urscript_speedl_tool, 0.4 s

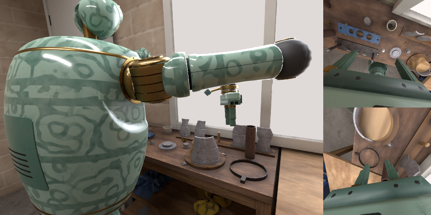R 270 208 647, -2 98 -18, 8 19 98, 44. L -97 89 959, 0 100 0, 84 0 -55, 110. Base. Camera 371, -1 19 98, 100 7 0

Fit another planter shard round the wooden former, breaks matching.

speedl(in_tool([-0.184, 0.067, -0.035, -0.06, 0.14, 0.80]), a=5) # right
rq_move(154) # right
speedl(in_tool([0.000, 0.000, 0.000, 0.00, 0.00, 0.00]), a=5) # left
rq_move(0) # left
set_base([0.000, 0.000, 0.000])
